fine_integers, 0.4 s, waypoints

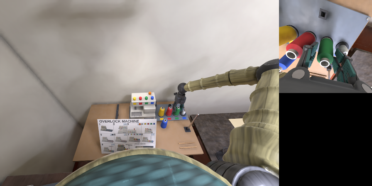R 617 -506 104, -20 4 -98, -17 -98 0, 55. Base. Head -13 46. Camera 129 -20 920, 68 -16 -72, -22 -97 0
61654,-50620,10406,-30956,2719,3232,5452,0,0,0,-2259,8003

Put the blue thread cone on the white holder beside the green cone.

61372,-50231,15010,-30988,2719,3012,5451,1,3,0,-2251,8003
